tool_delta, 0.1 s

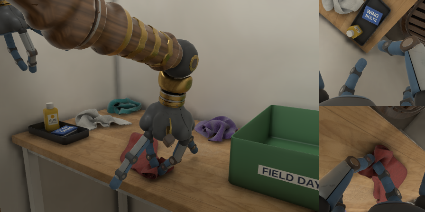R 1 317 618, -14 98 16, -68 -21 71, 1, tips 0 -5 180, 138 0 164, 1 15 177, -134 0 167. L -409 82 832, 14 97 22, 75 4 -66, 41, tips 0 30 179, 146 0 158, 0 -30 179, -144 0 160. Base. Camera 339, 0 25 97, 100 0 0

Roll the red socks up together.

R501500501500500500499t500526481i492500505m499469478r504500502 L500500500500500500499t500500500i500500500m500500500r497500497 B500500500
